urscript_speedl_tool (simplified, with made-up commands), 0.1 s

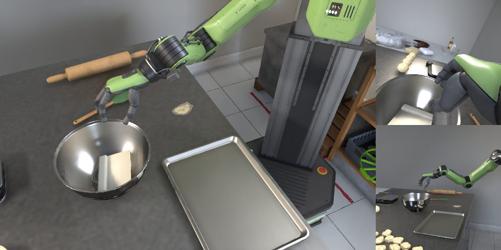R -189 588 614, -28 89 -35, -93 -34 -13, 39, tips 15 20 124, 21 74 126, 4 73 125, -13 74 122. Camera 1583, 0 71 71, 100 0 0

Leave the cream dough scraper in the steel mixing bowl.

halt
